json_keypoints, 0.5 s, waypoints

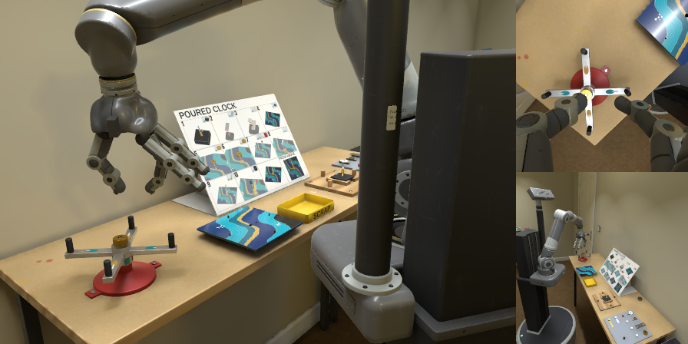R 224 496 1055, 19 -4 -98, -28 -96 -1, 37, tips 0 -32 175, 30 124 157, 0 28 178, -30 124 157. Base. Camera -596 473 1315, 92 -24 -30, -26 -97 -2
{"arm": {"points": [201.6, 500.9, 1172.8, 231.8, 522.9, 1055.4, 215.9, 468.6, 1054.7], "thumb": [0.0, -32.3, 175.5], "index": [30.3, 124.4, 157.1], "middle": [0.0, 27.6, 177.9], "ring": [-30.3, 124.2, 157.4]}, "base": [0.0, 0.0, 0.000]}

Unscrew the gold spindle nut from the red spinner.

{"arm": {"points": [222.6, 517.0, 1134.2, 240.1, 540.5, 1014.2, 205.7, 493.7, 1014.1], "thumb": [0.0, -32.0, 175.6], "index": [30.3, 124.7, 156.8], "middle": [0.0, 29.5, 178.2], "ring": [-30.3, 125.1, 156.4]}}
